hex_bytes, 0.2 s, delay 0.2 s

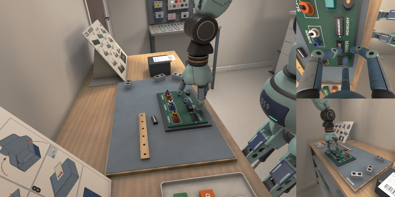R 130 365 534, -1 100 0, 91 1 -41, 25, tips 0 -19 145, 19 11 146, -18 10 146. Base. Camera 417, -5 52 85, 100 9 0

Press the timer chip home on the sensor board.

7F97FE812800800800CEC8007E2810800800800800800800800800800
